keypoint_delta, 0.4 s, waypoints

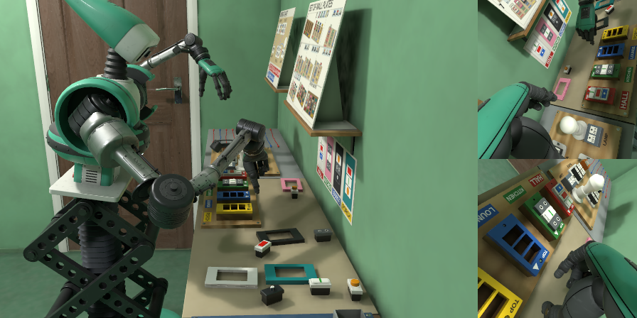R 51 461 1237, 21 98 -3, -8 4 100, 22, tips 15 21 124, 15 73 125, 6 44 74, -10 40 67, -21 39 60. L -102 244 1636, 2 100 0, -73 1 68, 96, tips 15 12 123, 21 -106 124, 4 -106 125, -13 -107 122, -28 -104 102. Base. Camera 546, 0 29 96, 100 0 0

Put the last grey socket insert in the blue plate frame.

R581513376550484514545481522t500499500i500501500m500500499r500500500l501500499 L500500500 B500500500
